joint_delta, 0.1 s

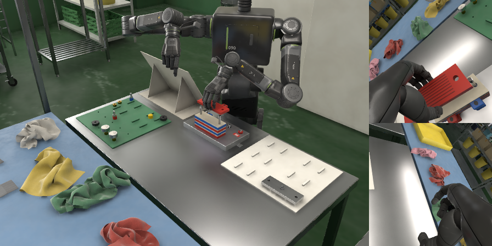R joints 98 68 -74 128 78 -83 51, 398 -240 382, 0 0 -100, 98 17 0, 41, tips 15 8 118, 15 85 119, 7 44 74, -10 40 66, -22 39 59. L joints 46 7 -72 124 22 -99 50, 291 -100 183, 0 1 -100, -79 62 1, 49, tips 15 -15 124, 21 -79 126, 4 -79 126, -12 -79 122, -28 -73 109. Torso joints 382. Base. Camera 1723 125 968, -83 -21 -52, -23 97 -2

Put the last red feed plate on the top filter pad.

R500499500500500499501499t500500500i500500500m500500500r500500500l501500500 L480488469482466518512485t500456485i500526494m501516496r501508499l500500500 B500500500
